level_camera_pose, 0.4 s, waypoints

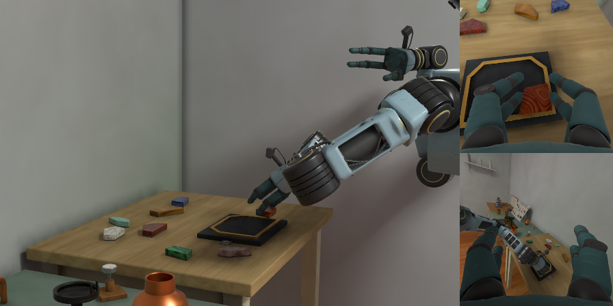R 357 37 1648, -85 7 -52, -52 -23 82, 112, tips 19 -66 131, 19 66 131, -19 66 131, -19 -66 131. L 88 400 1635, -60 72 36, 51 0 86, 38, tips 19 27 131, 19 -27 131, -19 -29 131, -19 29 131. Base. Camera 464, 0 16 99, 100 -1 0
R589509662415507448448477582112t500500500i500500500m500500500r500500500 L522600659440572536551500586038t500500500i500500500m500500500r500500500 B500500500

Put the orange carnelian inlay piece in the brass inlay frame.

L522603659442573535551500586042t500502500i500498500m500513497r500486496
